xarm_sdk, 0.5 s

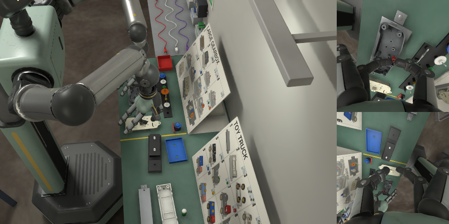R 446 -222 239, -3 -1 -100, -93 -36 3, 14, tips 0 -16 145, 23 102 130, 0 15 146, -23 102 129. L 415 115 49, -8 -3 -100, 93 35 -8, 3, tips 0 13 129, 23 -99 133, 0 -8 131, -23 -95 135. Base. Camera 445 -957 1251, 6 60 -80, 99 -10 0
right.set_servo_cartesian([445.9, -222.4, 239.5, 178.3, 0.1, -68.8])
right.set_gripper_position(92)
right.move_thumb(0.0, -16.4, 144.8)
right.move_index(23.0, 102.3, 129.5)
right.move_middle(0.0, 14.9, 146.4)
right.move_ring(-23.0, 102.2, 129.2)
left.set_servo_cartesian([414.8, 114.9, 49.0, -175.3, -0.2, 110.3])
left.set_gripper_position(22)
left.move_thumb(0.0, 12.9, 129.2)
left.move_index(23.0, -98.6, 132.8)
left.move_middle(0.0, -8.1, 130.7)
left.move_ring(-23.0, -95.2, 134.8)
base.move(0.0, 0.0, 0.0)

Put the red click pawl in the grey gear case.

right.set_servo_cartesian([445.7, -222.5, 239.5, 178.3, 0.1, -68.8])
right.set_gripper_position(94)
right.move_thumb(0.0, -15.9, 144.4)
right.move_index(23.0, 101.9, 129.8)
right.move_middle(0.0, 14.7, 146.1)
right.move_ring(-23.0, 102.3, 129.1)
left.set_servo_cartesian([415.2, 114.4, 45.0, -175.3, -0.2, 110.3])
left.set_gripper_position(0)
left.move_thumb(0.0, 10.3, 127.7)
left.move_index(23.0, -98.5, 133.0)
left.move_middle(0.0, -6.0, 129.1)
left.move_ring(-23.0, -95.3, 134.7)
base.move(0.0, 0.1, 0.0)
